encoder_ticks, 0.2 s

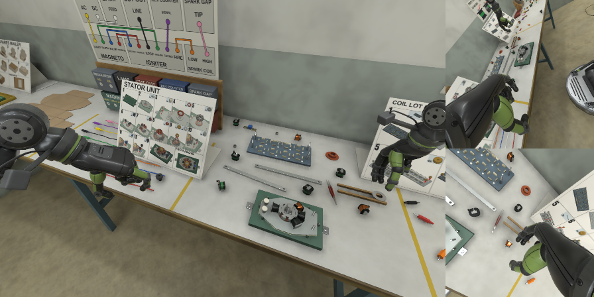R joints 94 60 -95 76 89 -81 28, 506 -408 945, -47 11 -87, 86 -18 -48, 44, tips 15 17 125, 24 76 125, 6 77 125, -10 40 66, -22 39 60. L joints 31 66 -11 123 100 -86 -25, 360 255 1005, -1 0 -100, -36 93 0, 37, tips 15 -11 114, 15 -83 115, 6 -43 74, -10 -40 66, -21 -39 60. Torso joints 407. Base. Head 6 41. Camera 106 9 1384, 75 7 -66, 10 -100 0
3112,2731,967,2908,3060,1126,2363,44,15,17,125,24,76,125,6,77,125,-10,40,66,-22,39,60,2400,2794,1923,3443,3187,1064,1763,37,15,-11,114,15,-83,115,6,-43,74,-10,-40,66,-21,-39,60,407,0,0,2048,2112,2517

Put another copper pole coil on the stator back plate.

3075,2732,965,2905,3051,1164,2362,44,15,17,125,24,76,125,6,77,125,-10,40,66,-21,39,60,2400,2793,1922,3443,3187,1064,1763,38,15,-11,114,15,-83,115,6,-44,74,-10,-40,66,-21,-39,60,407,0,0,2048,2114,2516
